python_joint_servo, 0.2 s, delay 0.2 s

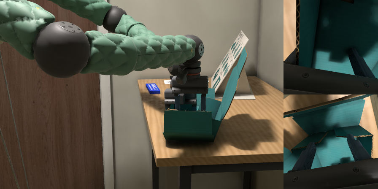R joints 62 20 -82 84 62 -85 -24, 797 34 91, 3 0 -100, -100 5 -3, 66. L joints 56 40 -83 92 62 -75 -38, 760 187 13, 3 0 -100, 100 -5 3, 80. Torso joints 871. Base. Camera 829 -1205 471, -15 96 -25, 99 15 -2
right.servo_j([1.078, 0.352, -1.426, 1.474, 1.084, -1.481, -0.416])
right.gripper.move(0.066)
left.servo_j([0.982, 0.690, -1.449, 1.609, 1.076, -1.313, -0.667])
left.gripper.move(0.080)
torso.move(0.871)
base.move(0.000, 0.000, 0.000)

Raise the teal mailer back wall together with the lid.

right.servo_j([1.068, 0.332, -1.427, 1.434, 1.096, -1.475, -0.435])
right.gripper.move(0.067)
left.servo_j([0.980, 0.678, -1.451, 1.581, 1.101, -1.322, -0.684])
torso.move(0.869)
